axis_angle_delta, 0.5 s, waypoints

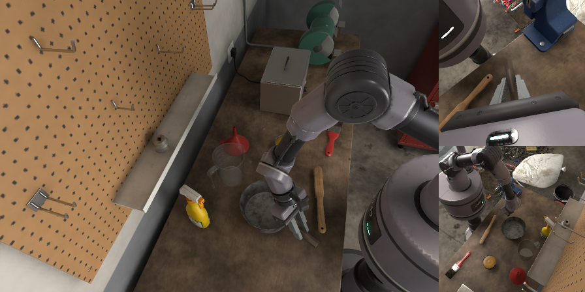R 348 79 105, -41 22 -89, 44 90 2, 22. Camera 396 434 965, 28 -55 -78, -94 -33 -11

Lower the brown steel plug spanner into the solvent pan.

position: 11.2 -6.9 2.5; rotation: -0.03 -0.05 -1.00 12.6; gripper: 0.0
